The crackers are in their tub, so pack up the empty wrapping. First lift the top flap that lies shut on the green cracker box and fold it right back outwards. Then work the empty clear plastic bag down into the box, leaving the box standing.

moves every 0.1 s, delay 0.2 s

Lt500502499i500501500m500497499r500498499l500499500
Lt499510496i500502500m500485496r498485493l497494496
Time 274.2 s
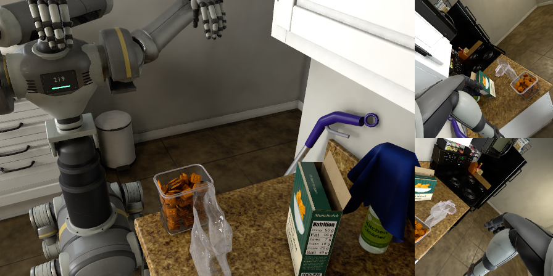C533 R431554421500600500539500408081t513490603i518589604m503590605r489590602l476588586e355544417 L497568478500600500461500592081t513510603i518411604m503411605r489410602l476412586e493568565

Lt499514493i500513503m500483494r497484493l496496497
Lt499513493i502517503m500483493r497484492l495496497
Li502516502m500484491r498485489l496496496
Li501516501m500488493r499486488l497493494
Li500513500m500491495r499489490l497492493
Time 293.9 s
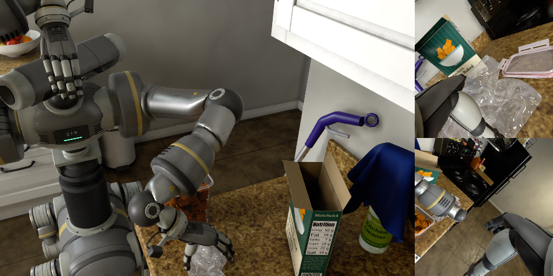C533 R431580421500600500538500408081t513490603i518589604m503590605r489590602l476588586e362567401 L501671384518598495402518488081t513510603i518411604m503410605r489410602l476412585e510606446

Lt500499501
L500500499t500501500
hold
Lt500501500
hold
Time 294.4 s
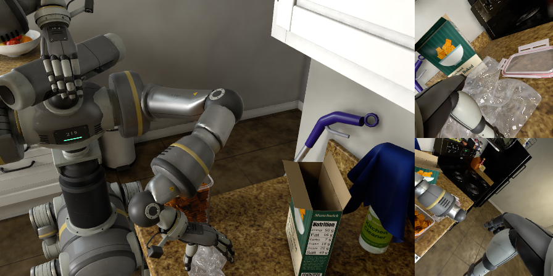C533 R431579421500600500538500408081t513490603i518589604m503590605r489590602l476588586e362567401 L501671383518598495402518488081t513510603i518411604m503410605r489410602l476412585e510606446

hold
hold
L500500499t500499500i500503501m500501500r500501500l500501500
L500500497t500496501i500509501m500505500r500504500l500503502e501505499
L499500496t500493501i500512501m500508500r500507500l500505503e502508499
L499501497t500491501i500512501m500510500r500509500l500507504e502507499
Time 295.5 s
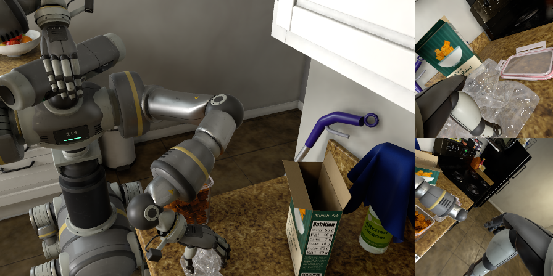C533 R431579422500600500539500408081t513490603i518589604m503590605r489590602l476588586e362567401 L500671381518598495402518488056t513497604i518431605m503426605r490426602l477424591e510610445

Lt500488500i500512500m500512500r500511500l500510500
Lt500489500i500511500m500512500r500511500l500511500
Lt500490500i500506500m500512500r500511500l500511500
Lt500499500i500505499m500506499r500506500l500505500
Lt500500499r500506499l500505500
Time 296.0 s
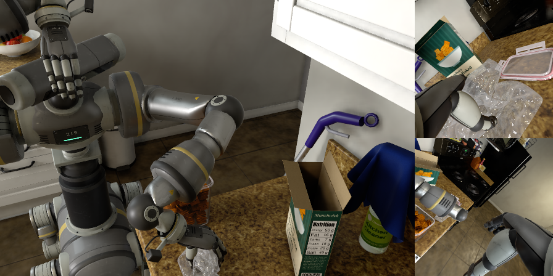C533 R431579421500600500539500408081t513490603i518589604m503590605r489590602l476588586e362567401 L500671381518598495402518488026t513483605i518446606m503443606r490443603l477440592e510610445

Lt501485496i499510497m500505498r500507499l500506500
Lt503469489i499517494m500508497r500507500l500508500
Lt505462482i499521491m501510496
L500496500t504470484i499518491m501509496r500504500l500505500
L501477500500502500500t503476487i499517492r500504499l500504500
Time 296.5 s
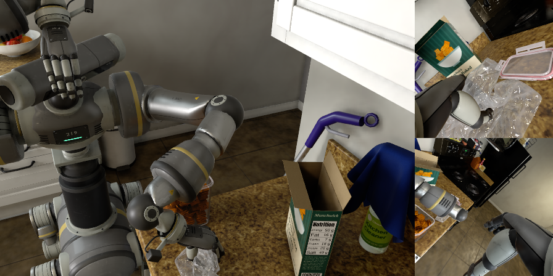C533 R431579421500600500538500408081t513490603i518589604m503590605r489590602l476588586e362567401 L500671381518598495402518488002t514468601i517456603m503452604r489453603l477450592e510610445

L501455500500504499500t503480491i499516494m500505499r500504499l500504500
L502445501500504498500t502485494i499514495r500504500l500504500
L502445502501504498500t501491497i499512496m500502501r500504500l500504500e498476512
L504446502501504498500t501494499i499510497r500505500l501504500e499479513
L507447502501505497500t500497500i500509498m500501501
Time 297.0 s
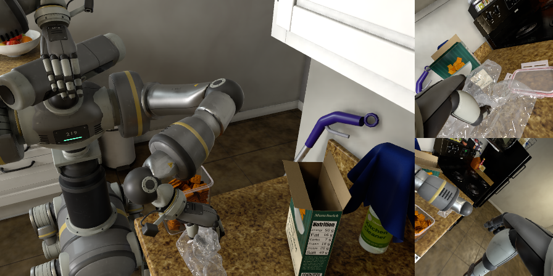C533 R431579422500600500539500408081t513490603i518589604m503590605r489590602l476588586e362567401 L501652381520598494402520493000t513465601i518455605m504456603r489457603l476456592e510601449

L510446503501507496500t500499500i499507498l501502499
L513447505500508496500t500499500
L518451506500509496500t500499500
L523455507501509495500t500499500i500504499e505489524
L529463509501509495500t501499500i500503499e508496523
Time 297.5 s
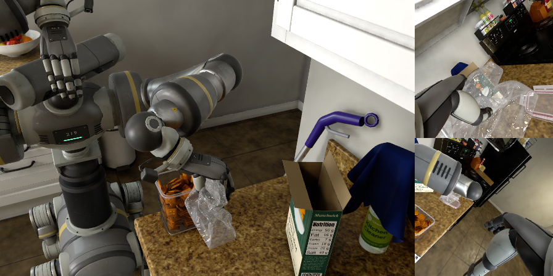C533 R431579422500600500539500408081t513490603i518589604m503590605r489590602l476588586e362567401 L506622383525596492403525506000t512469603i517459605m504457604r489462602l477460591e509589458

L534471511501509495500i500502500m500500501
L540480513501508496500t501499500
L546489515501508496500
L550497516501508496500
L552499516501508496500
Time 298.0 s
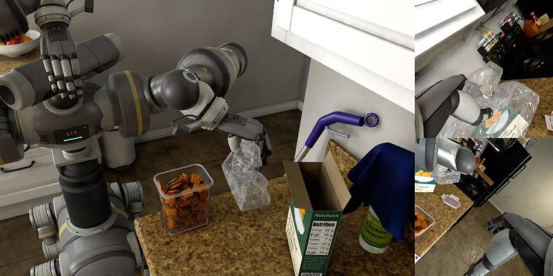C533 R431579422500600500539500408081t513490603i518589604m503590605r489590602l476588586e362567401 L525606389531594489408533522000t512471604i518460605m504457605r489462602l477460591e514587472

L552500517501507496500t500499500
L548500516500507497500e512520525
L530501510500504498500
hold
L500499499
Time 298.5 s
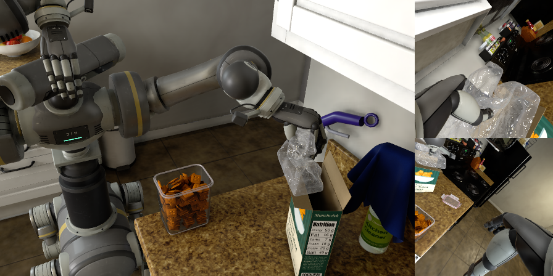C533 R431579422500600500538500408081t513490603i518589604m503590605r489590602l476588586e362567401 L553605397535592486414538535000t512471604i518460605m504457605r489462602l477460591e522595487

hold
hold
L500501500
hold
hold
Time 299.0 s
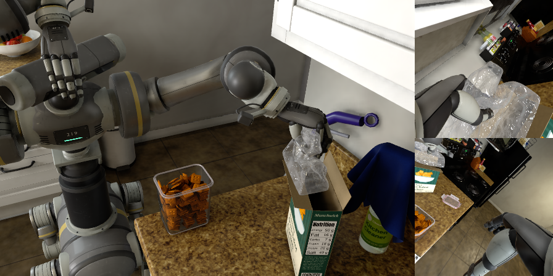C533 R431579422500600500539500408081t513490603i518589604m503590605r489590602l476588586e362567401 L554605397536592486415539535000t512471604i518460605m504457605r489462602l477460591e522596488

L502501501500502491500
L504504501501504481500
L505505501501504478500
L505505501501504478500
L505507501501503481500
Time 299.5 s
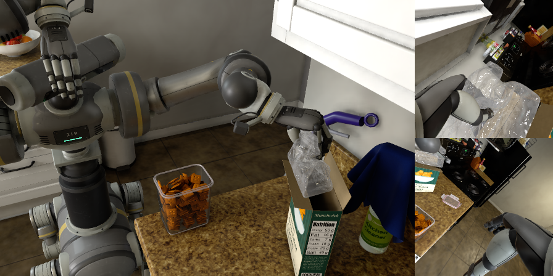C533 R431579421500600500539500408081t513490603i518589604m503590605r489590602l476588586e362567401 L555606397552584485425553538000t512471604i518460605m504457605r489462602l477460591e523598490

L504510501500503485500
L502513501500502490500
L501516501500501495500
L499516500500500498500
L497516500
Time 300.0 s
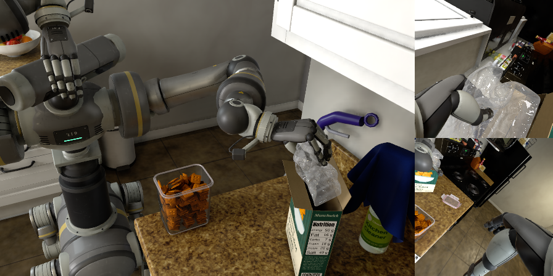C533 R431579421500600500538500408081t513490603i518589604m503590605r489590602l476588586e362567401 L558611398572566482445572542000t512471604i518460605m504457605r489462602l477460591e525604494

L498515500500500502500
L500514500500500505500
L501513500500500508500
L502511500500500509500
L501507500500500506500
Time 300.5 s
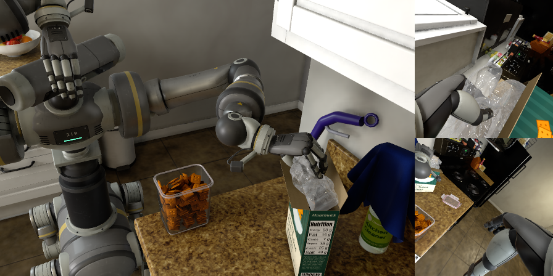C533 R431579421500600500539500408081t513490603i518589604m503590605r489590602l476588586e362567401 L557619398570569482442570542000t512471604i518460605m504457605r489462602l477460591e526606494

hold
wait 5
L499499500
hold
hold
hold
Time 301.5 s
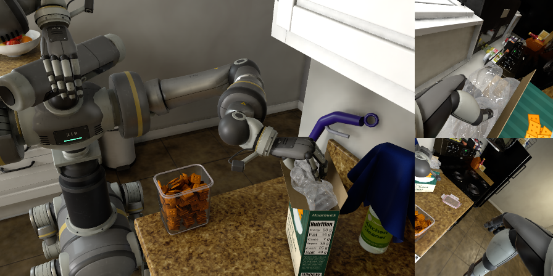C533 R431579421500600500538500408081t513490603i518589604m503590605r489590602l476588586e362567401 L557622398565574482437565542000t512471604i518460605m504457605r489462602l477460591e526606495

L501500500t501502501i501496501m499496501r499496501l498497502
L501499500t500517502i501478504m499483503r498480504l495484503
L501499500t501533500i501463503m499460502r497459503l497461498
Lt500535498i500456499m500460499r500459500l501463495
L500498500i499468496r502469496l504474494
L500498500t501516496i499483496m501487497r503487497l503490496
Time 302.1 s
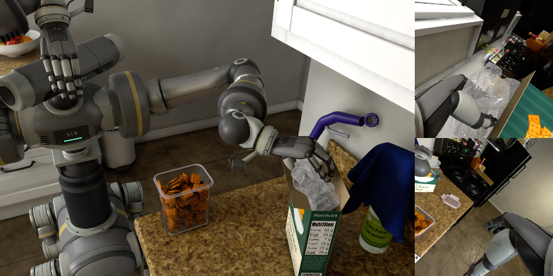C533 R431579421500600500538500408081t513490603i518589604m503590605r489590602l476588586e362567401 L557621398565574482437566542060t512498606i519428608m503423608r486426606l472426592e526606495

L500498500500499501500t501510497r502493497l502493496
L499497500500499502500t501507497l501494497
L499497499499498502500
L499496499499498503500t500502499r500499500
L499496499499497503500
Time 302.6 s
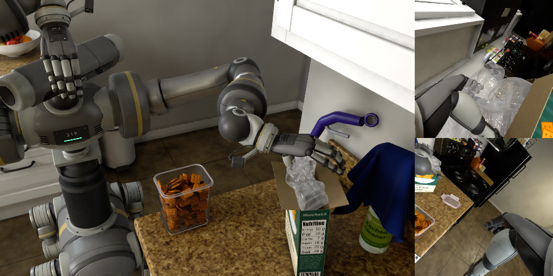C533 R431579421500600500538500408081t513490603i518589604m503590605r489590602l476588586e362567401 L557620398564575482435564541081t513514602i518411604m504410605r489411602l477414587e526605494

L498494500499497504500t500499501
L498493500499497504500t500496502
L498492500499496505500
L498492499498495506500
L497491499498494507500
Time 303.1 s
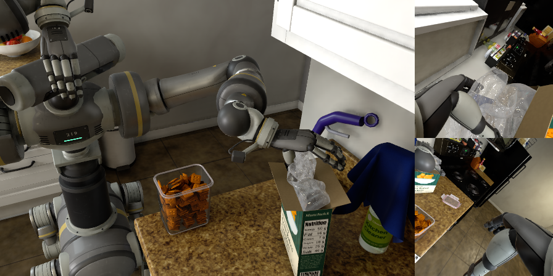C533 R431579421500600500538500408081t513490603i518589604m503590605r489590602l476588586e362567401 L556617397559579484429560536081t513513602i518411604m504410605r489410602l476413586e525603492

L497489499498493508500t500499500e498493490
L496487499497493509500e497493488
L496487499497492511500
L495485499497491512500
L492484499497490512500
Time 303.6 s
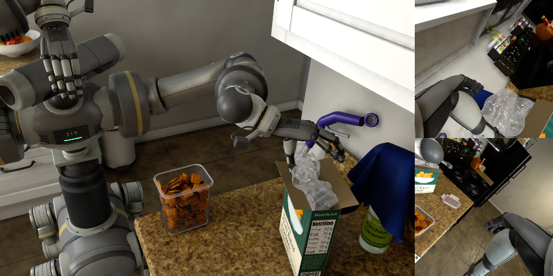C533 R431579422500600500539500408081t513490603i518589604m503590605r489590602l476588586e362567401 L554611397548587487416549524081t513510603i518411604m504410605r489410602l476413586e523599487

L490484499497490512500
L487485499497490512500
L486487499497491511500
L491492499498495506500
hold
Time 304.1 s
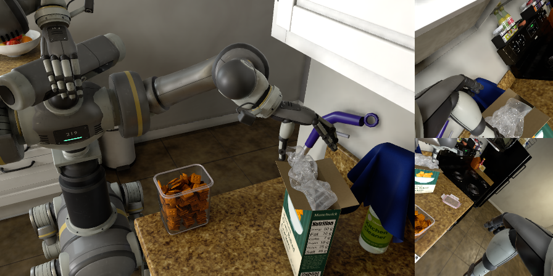C533 R431579421500600500538500408081t513490603i518589604m503590605r489590602l476588586e362567401 L548603397529595489404529505081t513510603i518411604m504410605r489410602l476413586e519592480

hold
hold
hold
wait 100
L492510499500496504500
L485521499500492509500
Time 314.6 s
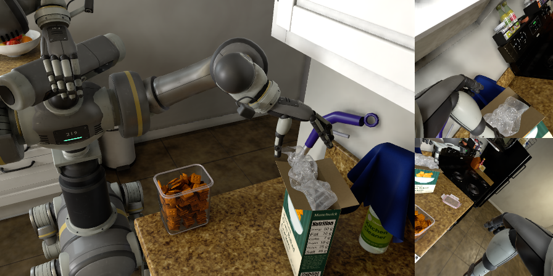C533 R431579421500600500539500408081t513490603i518589604m503590605r489590602l476588586e362567401 L546602397526596489403526502081t513510603i518411604m504410605r489410602l476413586e518590478

L486526499499493510500e499500496
L492526500499495511500
L499525501499497511500
L504528501499499511500
L506529500499500510500
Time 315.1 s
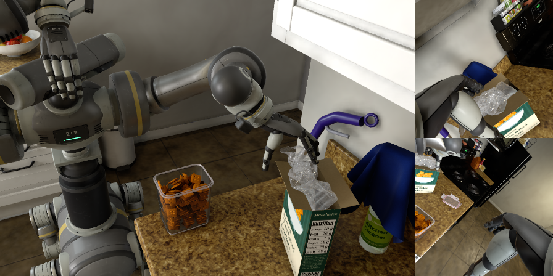C533 R431579421500600500539500408081t513490603i518589604m503590605r489590602l476588586e362567401 L540612396513599490401512492081t513510603i518411604m504410605r489410602l476413586e518591476

L506527500499500508500
L505526501500500505500
L504527500m500501500
L504527500500500502500
L504521500
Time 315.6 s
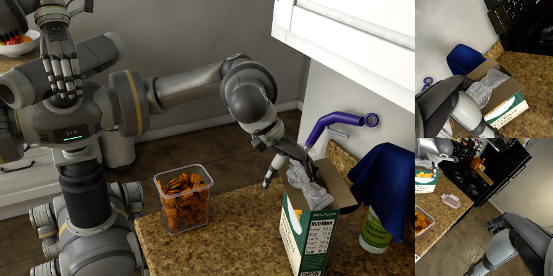C533 R431579422500600500538500408081t513490603i518589604m503590605r489590602l476588586e362567401 L542626397497599489400496491081t513510603i517410604m504410605r490410602l477412586e521597478

L503501501i500501500r500498499
L502479500500501499500r500497499
L500464501500501496500e495488498
L497459503500500492500r500499500e494486498
L494462509501500489500r500501500e495487504
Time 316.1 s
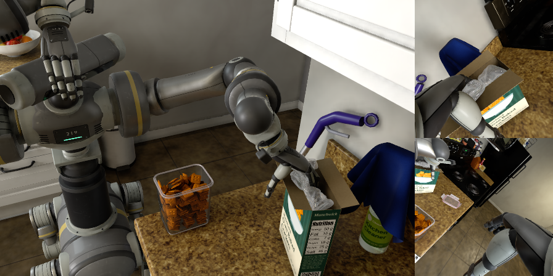C533 R432580421500600500538500408081t513490603i518589604m503590605r489590602l476588586e362567401 L544630397496599490400495491081t513510603i517412604m504411605r490410602l477412586e522598478

L492467514501500488500e494484510
L495480511501500492500
L498493504
hold
hold
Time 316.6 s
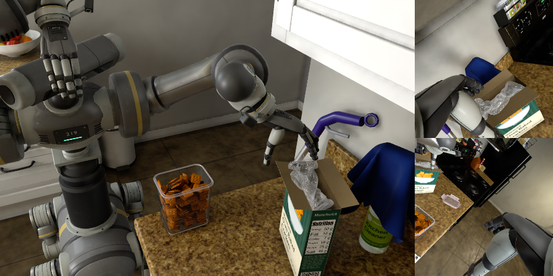C533 R431579422500600500539500408081t513490603i518589604m503590605r489590602l476588586e362567401 L542611402513599490401513492081t513510603i517411604m504411605r490410602l476413586e519591481

hold
hold
hold
hold
hold
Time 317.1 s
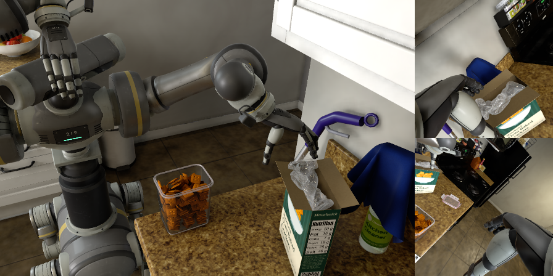C533 R431579422500600500539500408081t513490603i518589604m503590605r489590602l476588586e362567401 L542611402513599491401513492081t513510603i517411604m504411605r490410602l476413586e519591481

hold
hold
hold
hold
hold
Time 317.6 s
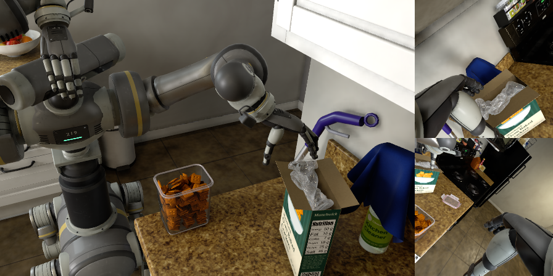C533 R431579422500600500538500408081t513490603i518589604m503590605r489590602l476588586e362567401 L542611402513599491401513492081t513510603i517411604m504411605r490410602l476413586e519591481

L500500500
hold
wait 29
L494509502499500503500e501501504
L489518504499500507500e501500508
L493523504499500509500
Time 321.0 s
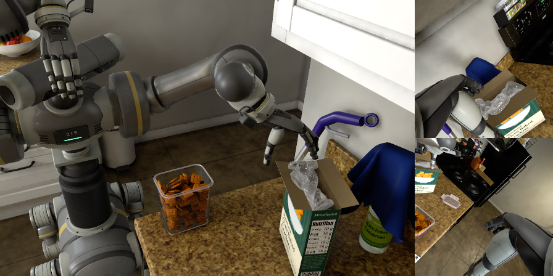C533 R431579421500600500539500408081t513490603i518589604m503590605r489590602l476588586e362567401 L542612402513599491401512492081t513510603i517411604m504411605r490410602l476413586e519591481

L499523503499500509500
L503524502499500508500
L504523501499500506500
L504523500
L505523500
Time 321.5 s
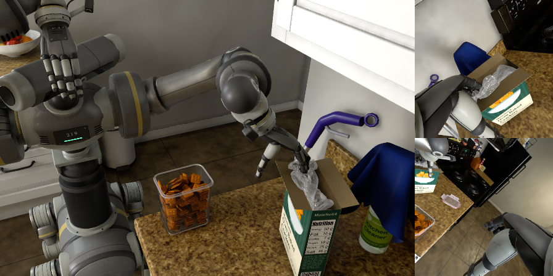C533 R431579422500600500539500408081t513490603i518589604m503590605r489590602l476588586e362567401 L540624403498599489400497492081t513510603i517411604m504411605r490410602l476412586e521594484

L507523501500500501500r499500501
L507518501
L506497500
L504475500500500499500
L500463499501500496500
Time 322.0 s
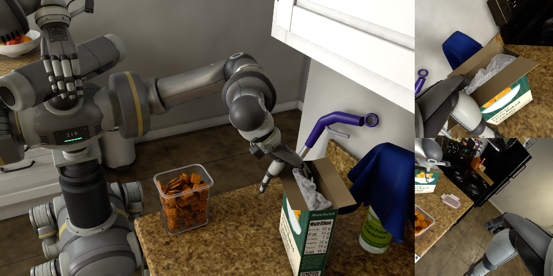C533 R431580421500600500538500408081t513490603i518589604m503590605r489590602l476588586e362567401 L543634403496599489400495492081t513510603i518410604m504411605r489410603l476412586e523599486

L498463496501500493500
L497465489501500490500e490483485
L496470483501500489500e489484481
L496482487501500493500e492490486
hold
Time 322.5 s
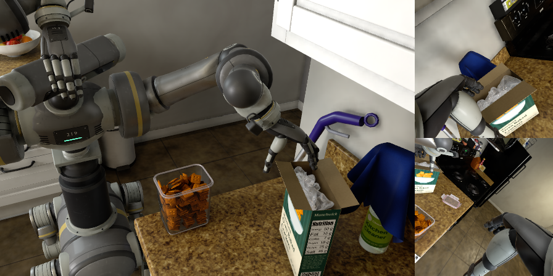C533 R431579421500600500539500408081t513490603i518589604m503590605r489590602l476588586e362567401 L543615400508599490401507492081t513510603i518411604m504411605r489410603l476412586e519591482

L501501500
hold
hold
hold
hold
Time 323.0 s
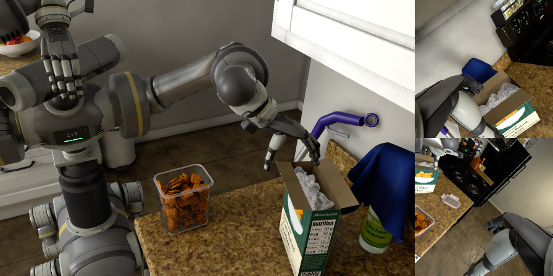C533 R431579421500600500538500408081t513490603i518589604m503590605r489590602l476588586e362567401 L542612398512599491401511492081t513510603i518411604m504411605r489410603l476412586e517589478

hold
hold
hold
hold
hold
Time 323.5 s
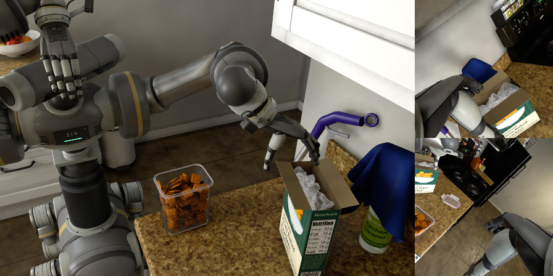C533 R431579421500600500538500408081t513490603i518589604m503590605r489590602l476588586e362567401 L542612398512599490401511492081t513510603i518411604m504411605r489410603l476412586e517589478

hold
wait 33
L501505487500500502500
L501511475499499504500
L501517473499500506500
L503519479499500507500
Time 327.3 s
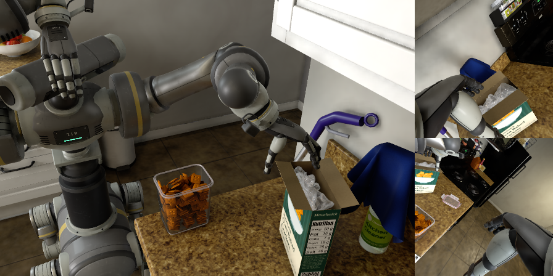C533 R431579422500600500538500408081t513490603i518589604m503590605r489590602l476588586e362567401 L542614394510599490401509492081t513510603i518411604m504411605r489410603l476412586e517588476

L504520488499500507500
L503523495499500506500
L503525499499500504500
L502526500
L502524500500500501500
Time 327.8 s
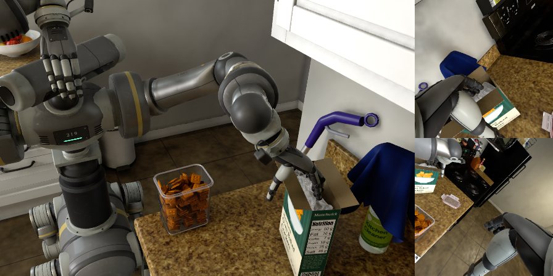C533 R431579422500600500539500408081t513490603i518589604m503590605r489590602l476588586e362567401 L543625386498599489400497491081t513510603i518411604m504411605r489410603l476412586e516592468

L503519500
L503497500
L502474501500500499500
L500462503500500496500e494488499
L498463507501500493500e495489503
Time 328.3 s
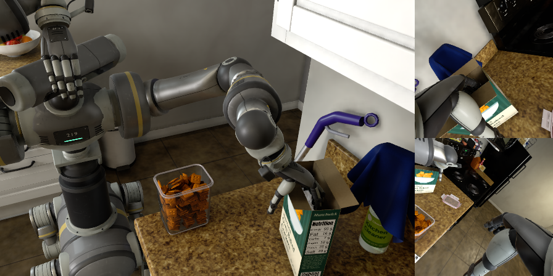C533 R432579421500600500539500408081t513490603i518589604m503590605r489590602l476588586e362567401 L544631386497599489400496491081t513510603i518411604m504411605r489410603l476412586e518595469

L494468515501500491500
L491474521501500491500
L494485516501500494500
hold
hold
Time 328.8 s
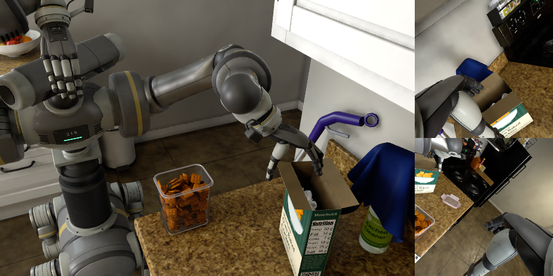C533 R431579422500600500538500408081t513490603i518589604m503590605r489590602l476588586e362567401 L542614393510599490401509491081t513510603i518411604m504411605r489410603l476412586e516589473

L500501500500500500500
L500499501
hold
hold
L500501499
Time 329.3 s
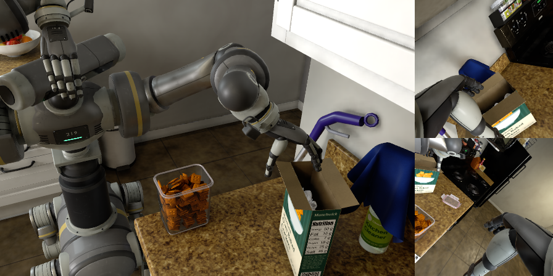C533 R431579422500600500538500408081t513490603i518589604m503590605r489590602l476588586e362567401 L542613394511599490401510491081t513510603i518411604m504411605r489410603l476412586e516588475

hold
hold
hold
hold
hold
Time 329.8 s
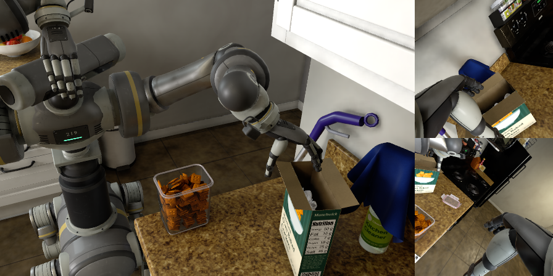C533 R431579421500600500539500408081t513490603i518589604m503590605r489590602l476588586e362567401 L542613394511599490401510491081t513510603i518411604m504411605r489410603l476412586e516588475

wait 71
Lt504500501i500505502
Lt504508497i500511502
Lt504514494i501517503
Lt502514493i502518502
Li502514501
Li500513500
Li499512500
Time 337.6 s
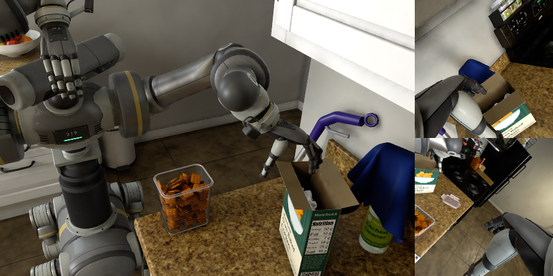C533 R431579421500600500539500408081t513490603i518589604m503590605r489590602l476588586e362567401 L542613394511599490401510491081t517523598i519428607m504411605r489410603l476412586e516588475

Li499511499
Li499512498
Li499511498
hold
hold
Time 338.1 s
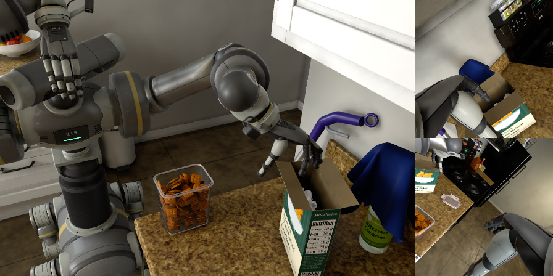C533 R431579421500600500539500408081t513490603i518589604m503590605r489590602l476588586e362567401 L542613394511599490401510491081t518526596i518447607m504411605r489410603l476412586e516588475

L513499503503499497500
L526499505506499494500
L531499506507499493500t500501500
L530498507507499493500
L529497508507499492500
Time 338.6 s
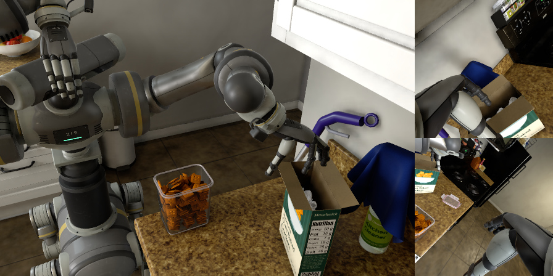C533 R431579421500600500539500408081t513490603i518589604m503590605r489590602l476588586e362567401 L548613395516599495402515491081t518526596i517454605m504411605r489410603l476412586e516588474

L530497508507498492500
L530498508507498492500
L528499507506499494500
L521503504504500500500
L512508502501500506500
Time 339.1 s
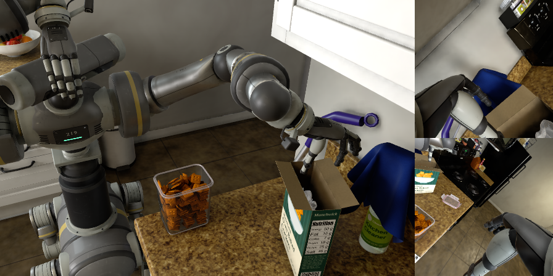C533 R431579421500600500539500408081t513490603i518589604m503590605r489590602l476588586e362567401 L565612399529595508405530491078t518523598i517454605m504411605r489410603l476412586e515589472

L508511501499500509500
L508512501498500509500
L505516501499500506500
L502520500
L500519499
